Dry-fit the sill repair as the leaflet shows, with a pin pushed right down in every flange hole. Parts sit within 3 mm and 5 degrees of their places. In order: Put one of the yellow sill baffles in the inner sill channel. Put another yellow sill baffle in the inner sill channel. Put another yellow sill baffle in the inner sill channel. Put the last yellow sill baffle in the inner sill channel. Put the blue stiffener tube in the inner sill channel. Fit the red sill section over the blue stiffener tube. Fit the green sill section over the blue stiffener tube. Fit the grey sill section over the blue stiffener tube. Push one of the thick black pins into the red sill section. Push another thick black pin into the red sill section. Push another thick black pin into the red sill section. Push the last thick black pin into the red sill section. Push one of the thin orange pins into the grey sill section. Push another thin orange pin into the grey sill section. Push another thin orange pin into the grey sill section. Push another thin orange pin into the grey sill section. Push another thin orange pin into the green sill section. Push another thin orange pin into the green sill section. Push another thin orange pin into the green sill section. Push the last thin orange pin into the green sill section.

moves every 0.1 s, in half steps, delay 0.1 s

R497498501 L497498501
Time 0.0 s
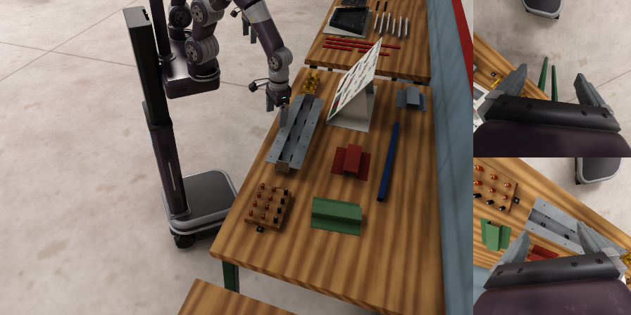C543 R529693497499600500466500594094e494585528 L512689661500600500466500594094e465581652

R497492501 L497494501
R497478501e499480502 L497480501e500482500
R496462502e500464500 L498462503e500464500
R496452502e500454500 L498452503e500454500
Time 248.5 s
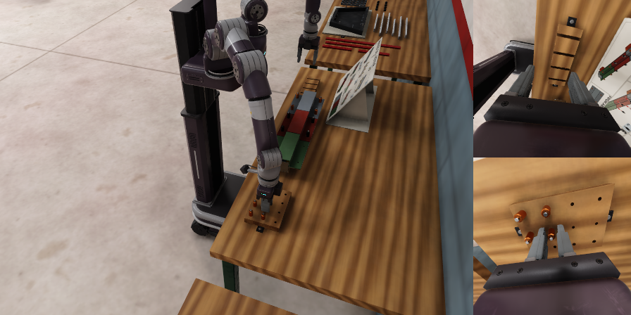C543 R518742433500600499536501593023e505627472 L583714643500600500593500464068e568589640

R498498503
R498494503
R498472503
R501444506
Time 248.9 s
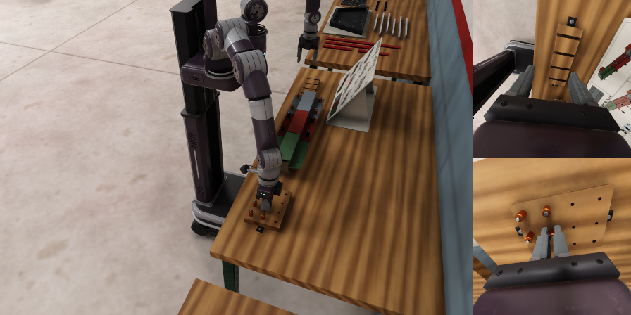C543 R518741433499600499536501593012e505627472 L583714643500600500593500464068e568589640

R508414517
R518394535
R536408563
R552436590
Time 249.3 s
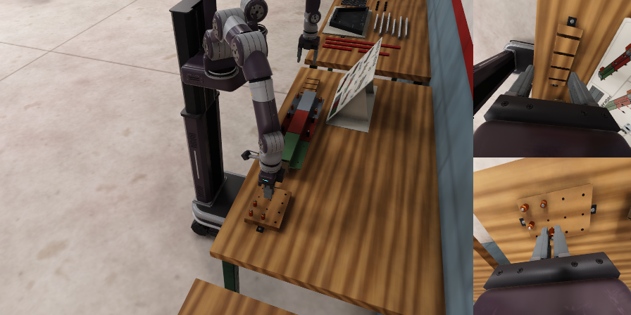C543 R520725436500600499536501593012e505612477 L583714643500600500593500464068e568589640

R563466606
R567486615
R567496615
R567498615
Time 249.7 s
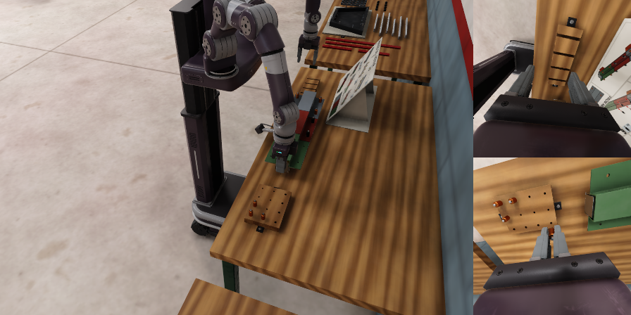C543 R533716457499600498536502593012e513600490 L583714643500600500593500464068e568589640

R567500615
R567500615504500498500
R567500615
R566504610
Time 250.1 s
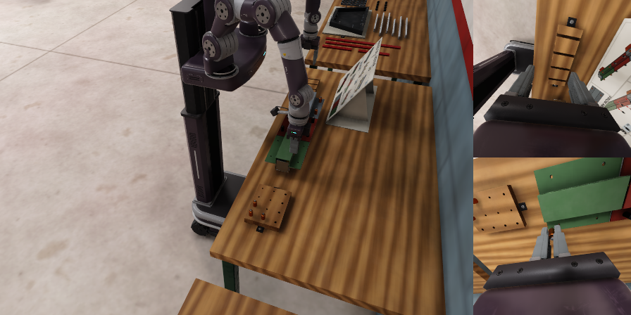C543 R548716481499600499536502593012e523597503 L583714643500600500593500464068e568589640

R555510593
R541518573
R524530544
R509538520
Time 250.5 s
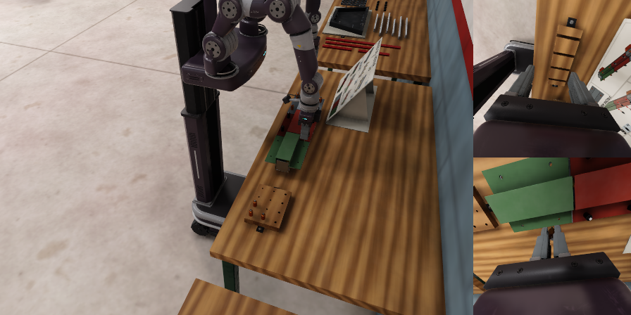C543 R560719502499600499536501593012e533600516 L584714643500600500593500464068e568589640

R502526504
hold
hold
hold
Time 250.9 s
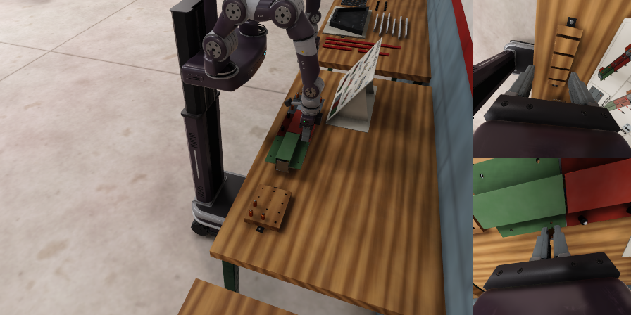C543 R561724503500600500536500593012e535603516 L583714643500600500593500464068e568589640

hold
hold
hold
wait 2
R494506501
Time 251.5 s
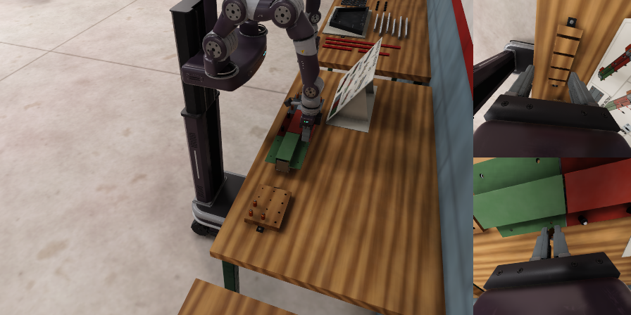C543 R561724503500600500536500593012e535603516 L583714643500600500593500464068e568589640

R492514502
R493520500
R496522500
R497518501
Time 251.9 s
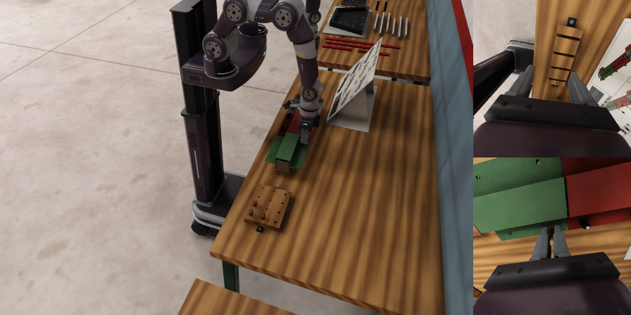C543 R560728503500600500536500593012e536606515 L583714643500600500593500464068e568589640

R497510501
hold
hold
hold
hold
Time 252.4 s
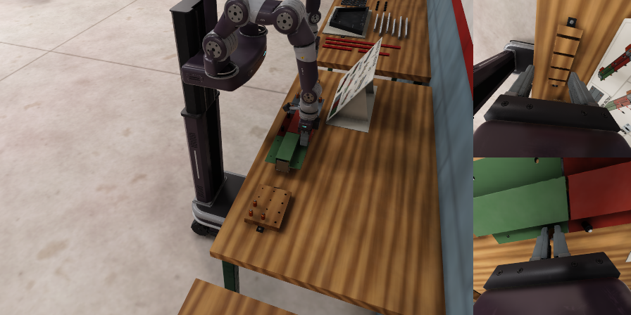C543 R560729503500600500536500593012e537607515 L583714643500600500593500464068e568589640

R498500499
hold
hold
R498498499
hold
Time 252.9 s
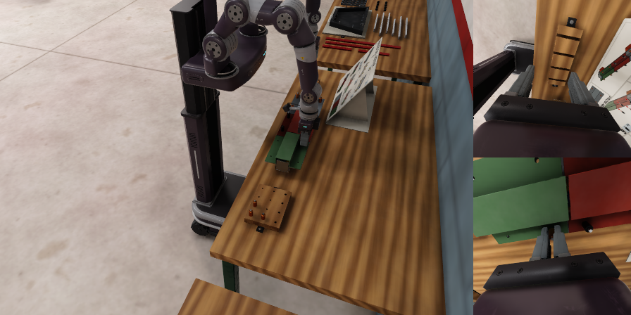C543 R560730503500600500536500593012e537607515 L583714643500600500593500464068e568589640

hold
R498508499
R498514499
R496510500
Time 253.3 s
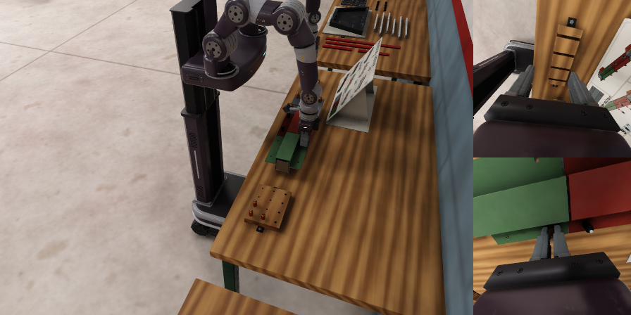C543 R560731503500600500536500593012e537609514 L583714643500600500593500464068e568589640

R496504500498500499511
hold
R498502499500500500500
hold
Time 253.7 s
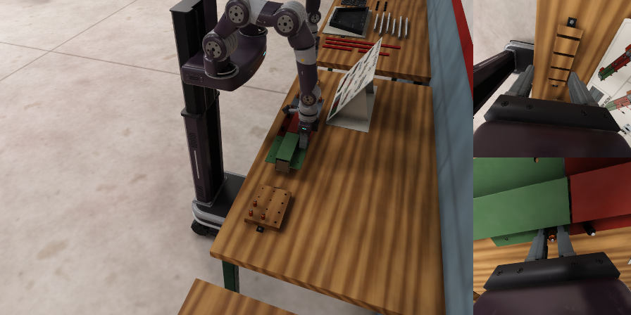C543 R560732503500600499536501593023e538609514 L583714643500600500593500464068e568589640

R498494499
R497474501
R496446500
R493414493
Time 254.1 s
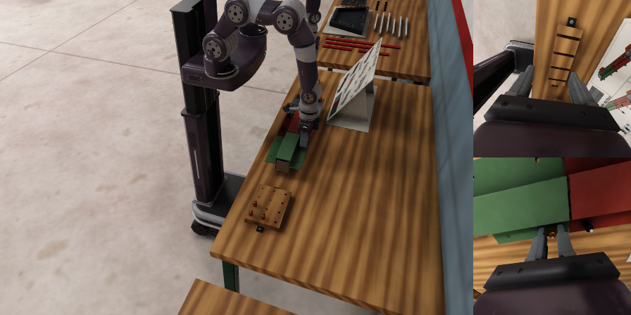C543 R560728503500600499536500593023e537607515 L583714643500600500593500464068e568589640

R483398482
R457420452
R434456421502500501503
R423484402
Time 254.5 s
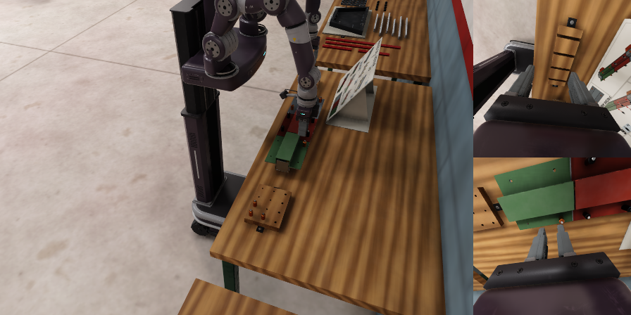C543 R552710493501600500536500593024e524592512 L583714643500600500593500464068e568589640

R420496395499500502500
R417500396
R415500399
R416498400
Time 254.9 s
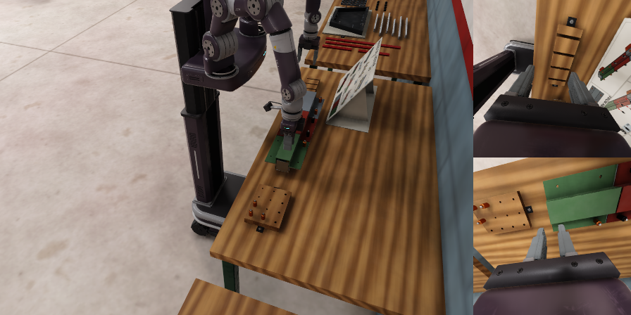C543 R538710474501600500535499594026e516592502 L583714643500600500593500464068e568589640

R417498398
R416500397
R417502398499502502503
R421512403
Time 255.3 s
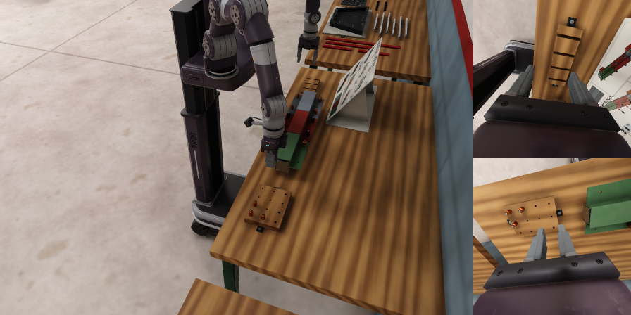C543 R521710453501600501536499593026e505594490 L583714643500600500593500464068e568589640

R428524415
R451544443
R473562471
R488570490
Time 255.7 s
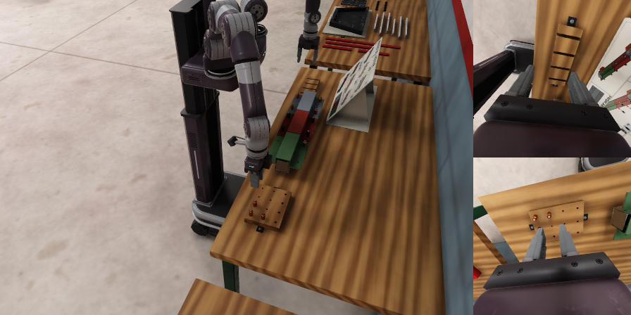C543 R508719437501600501536499593029e498606478 L583714643500600500593500464068e568589640

R495568497497500501500
R497560501
R496546502
R496526502
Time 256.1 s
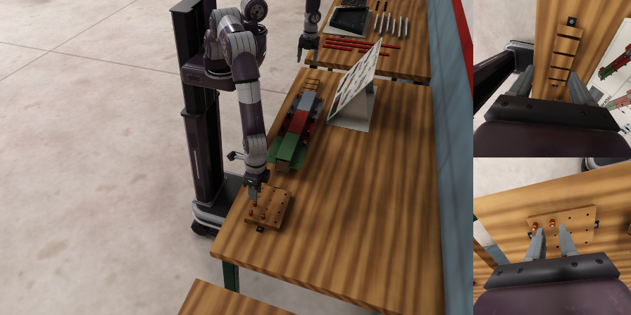C543 R508731437500600501536499593029e498614474 L583714643500600500593500464068e568589640

hold
R499500502
hold
hold
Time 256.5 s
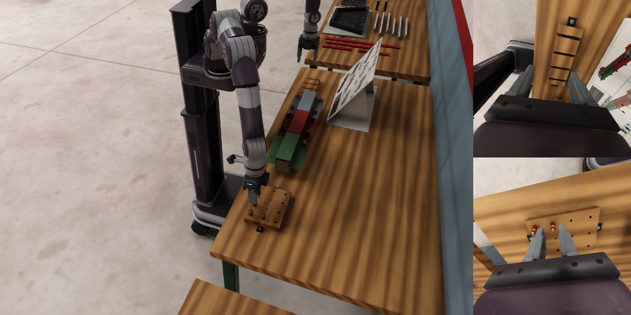C543 R507733437500600500536500593029e498617473 L583714643500600500593500464068e568589640

hold
hold
hold
R498496503
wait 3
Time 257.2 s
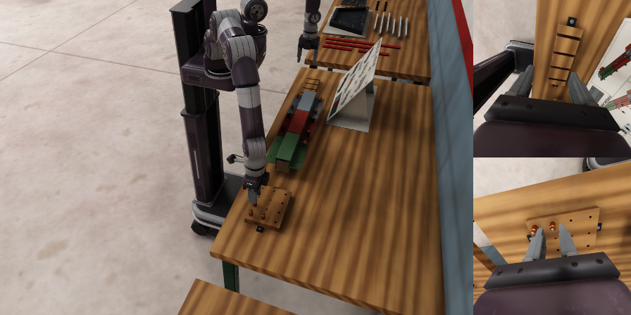C543 R508733437500600500536500593029e498617473 L583714643500600500593500464068e568589640

R501524503
R500546504500498500494
R500542504
R499524502
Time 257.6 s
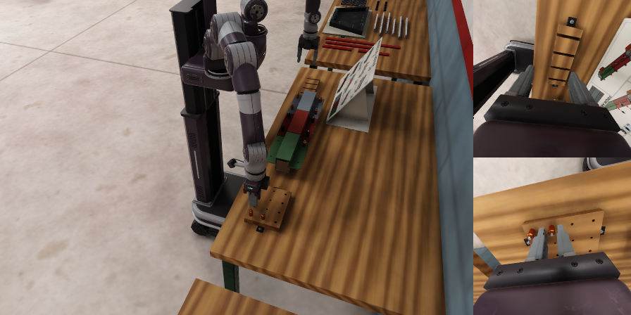C543 R508739437500600500535500594023e499621472 L583714643500600500593500464068e568589640

R499510502
R498500503500500500477
R498498503
R499498502500500500500
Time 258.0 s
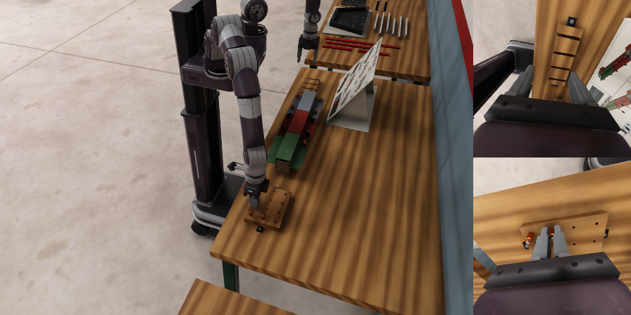C543 R508741437500600500535500594012e499624472 L583714643500600500593500464068e568589640

hold
R499494502
R499470502
R500440507
R510414530
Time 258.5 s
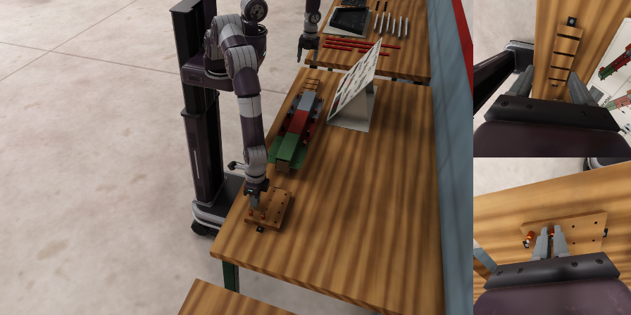C543 R508739437500600500535500594012e499622472 L583714643500600500593500464068e568589640

R520404562
R532426596
R540458620
R546484630
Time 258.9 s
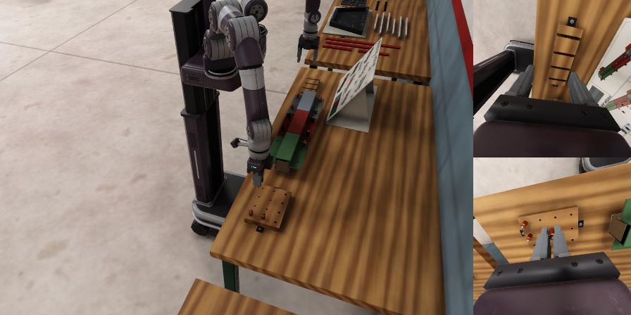C543 R512722448500600499535501594012e501604482 L583714643500600500593500464068e568589640

R547496631
R546500633
R545500635
R545498635
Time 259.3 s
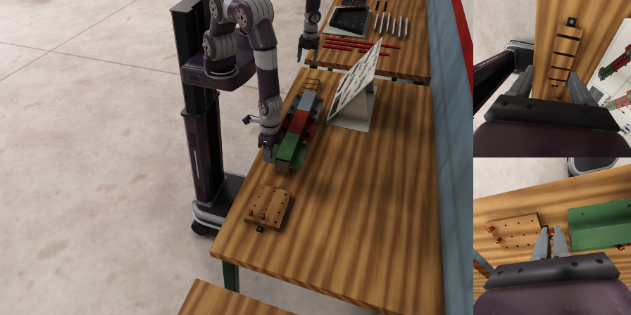C543 R522720476499600499535501594012e511597495 L583714643500600500593500464068e568589640

R545498632
R540500620
R535504602503502499500
R522514570
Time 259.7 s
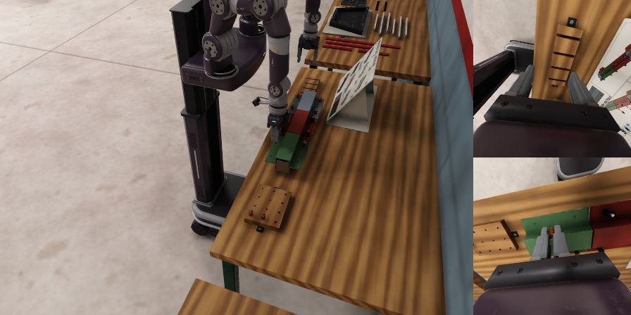C543 R532720502500600499535501594012e521594511 L583714643500600500593500464068e568589640

R512522541
R505516518
hold
hold
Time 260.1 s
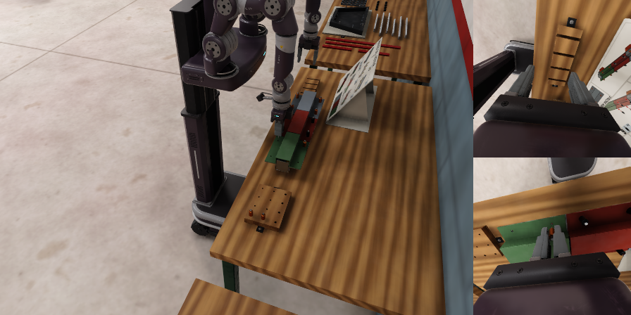C543 R536724513500600500536500593012e528597517 L584714643500600500593500464068e568589640

hold
hold
hold
hold
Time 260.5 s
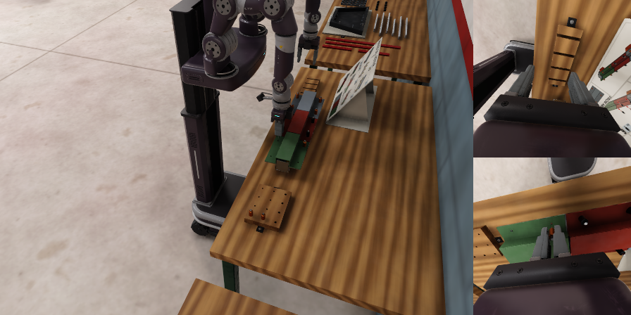C543 R536724513500600500536500593012e527597518 L583714643500600500593500464068e568589640

R499500497
hold
hold
hold
Re508498495 Le498500499
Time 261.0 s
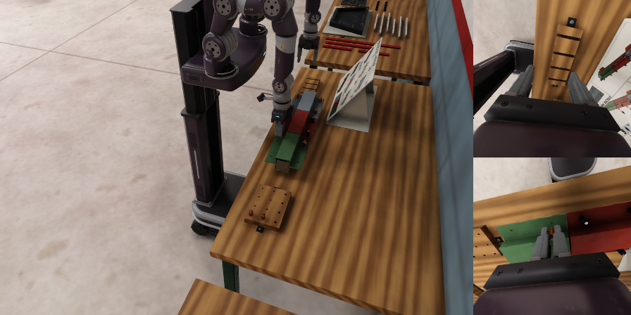C543 R536724513500600500536500593012e527597517 L583714643500600500593500464068e568589640

hold
hold
hold
hold
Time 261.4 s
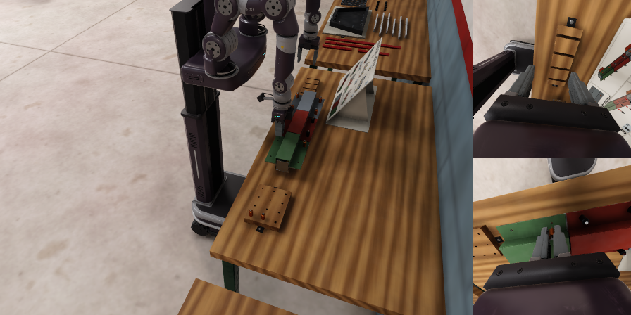C543 R536724513500600500536500593012e528597517 L584714643500600500593500464068e568589640

R494504501
R491512504e511512493 Le498500499
R492518502e515518491
R497522501e515520491
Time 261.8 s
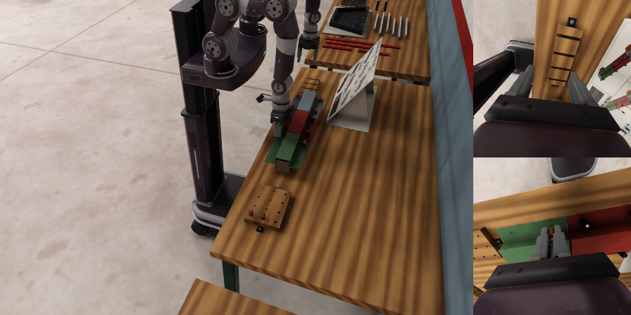C543 R535726513500600500536500593012e529598516 L583714643500600500593500464068e567589640

R498518499e511518493
R498510499e507510497
Re503504499
hold
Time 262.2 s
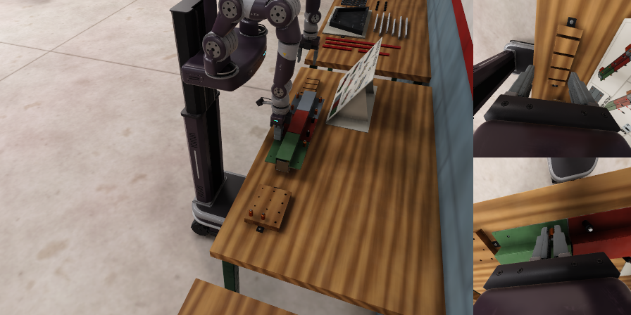C543 R535729513500600500536500593012e532602515 L583714643500600500593500464068e567589640

hold
hold
R498508499
R497514501
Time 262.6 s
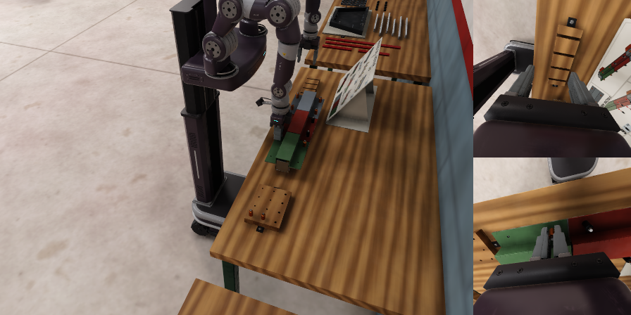C543 R535729513500600500536500593012e532602515 L583714643500600500593500464068e567589640

R497512501
R497504501500500500511
hold
hold
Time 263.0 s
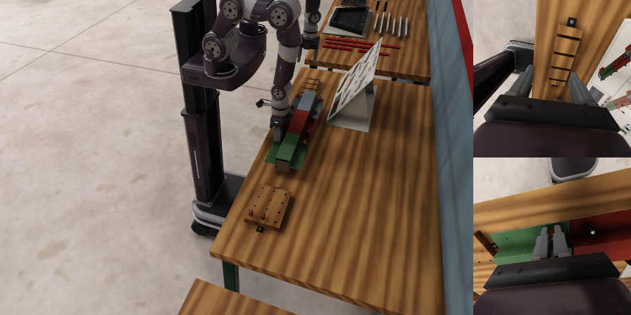C543 R535731513500600500536500593012e533604515 L583714643500600500593500464068e567589640

hold
hold
hold
R498496499
R498474499
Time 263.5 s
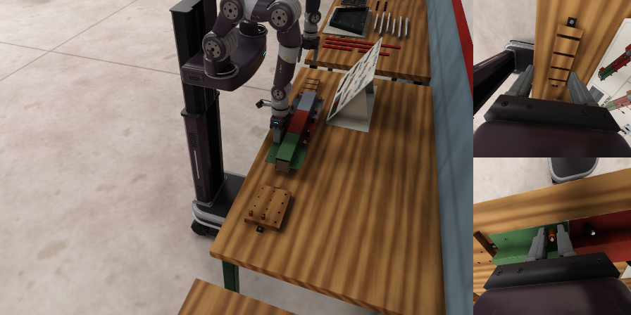C543 R535732513500600500536500593023e533605514 L584714643500600500593500464068e567589640

R498448496e485450505 Le498500499
R493420481
R487410461
R480438423
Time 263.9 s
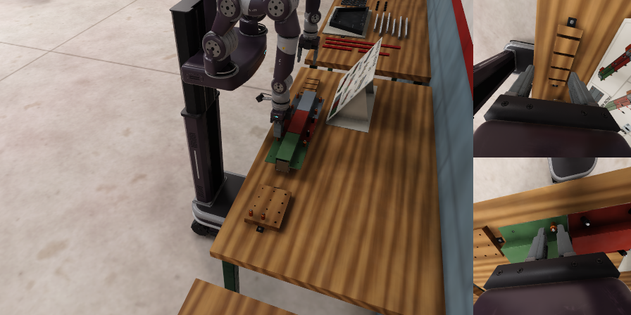C543 R535721511500600500536500593023e529595515 L584714643500600500593500464068e567589640

R474474391500500500503
R470496375
R468500371
R467500373
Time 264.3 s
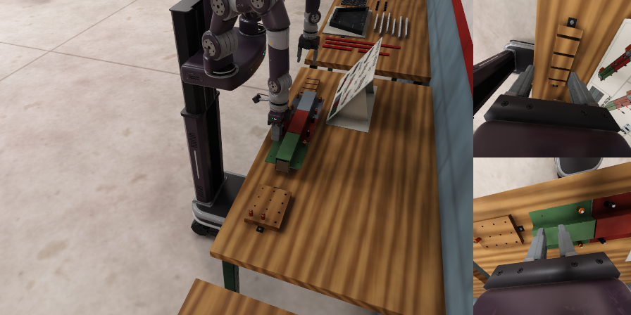C543 R530713491500600501536499593026e517589504 L583714643500600500593500464068e567589640

R468498374
R467498375497498501500
R468498374
R468498374
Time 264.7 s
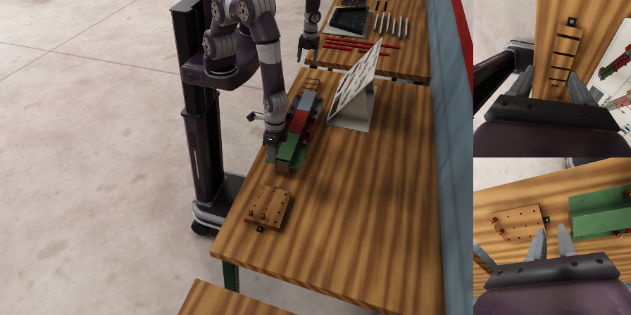C543 R524713465501600501535499594026e509593490 L583714643500600500593500464068e567589640

R468498374497500501503
R468500374
R470504379
R476526407
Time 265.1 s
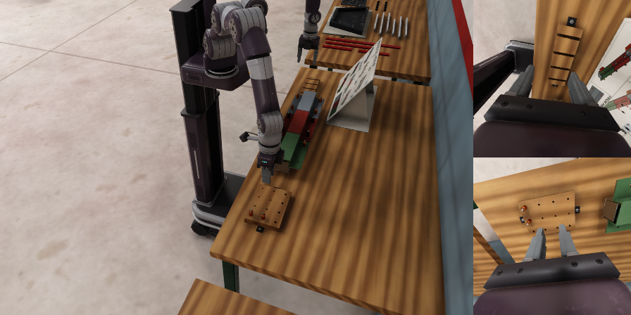C543 R518714438501600501535499594029e503601478 L583714643500600500593500464068e567589640

R482550439
R490564468
R495566485
R498558496
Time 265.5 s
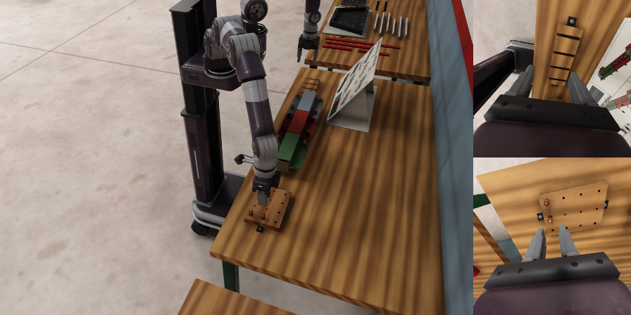C543 R514723423500600501535499594029e501615470 L583714643500600500593500464068e567589640

R497546501
R497526501
hold
R498498503
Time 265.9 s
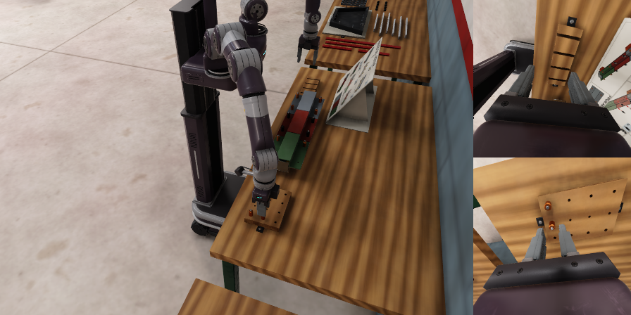C543 R514733422500600500535500594029e502624468 L583714643500600500593500464068e567589640

hold
hold
hold
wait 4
R501522503
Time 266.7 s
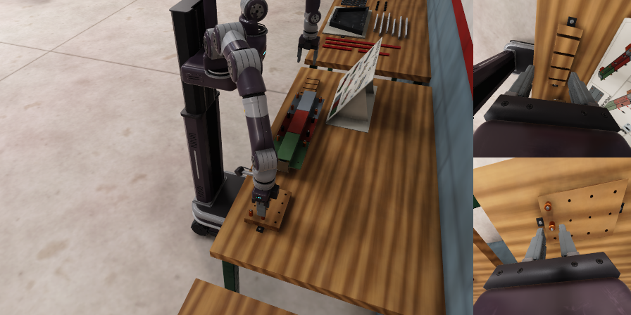C543 R514733423500600500535500594029e502624468 L583714643500600500593500464068e567589640

R501546503500502500494
R499544502
R499524502
R499508502
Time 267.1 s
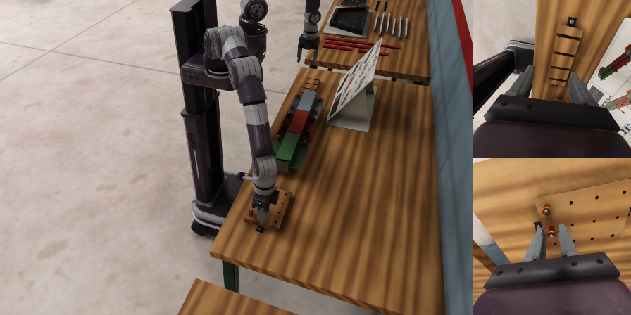C543 R514740423500600500536500593029e502630467 L583714643500600500593500464068e567589640

hold
R498498503500500500477
hold
R499498502
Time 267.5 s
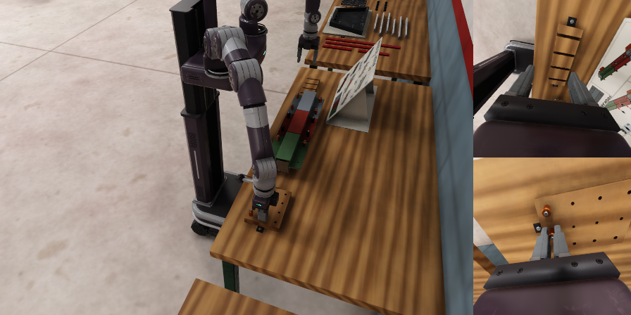C543 R514742423500600500536500593012e502631467 L583714643500600500593500464068e567589640

R499494502
R499474502
R501450506
R509422520
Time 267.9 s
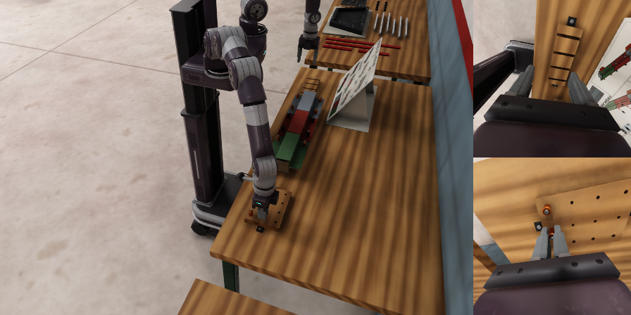C543 R514738422500600500536500593012e502630467 L583714643500600500593500464068e567589640

R522406537
R541422566
R557450590
R565476603
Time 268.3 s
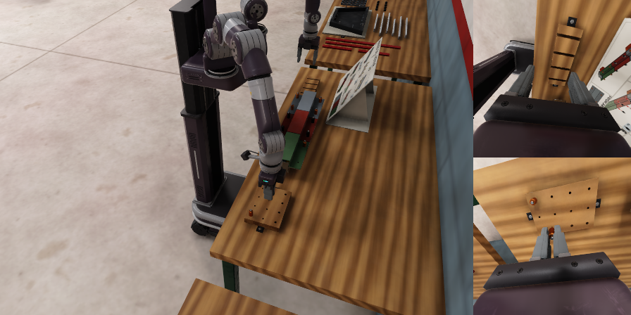C543 R521722432500600499536501593012e505612473 L583714643500600500593500464068e567589640

R568490606
R567498608
R567498608
R568498606
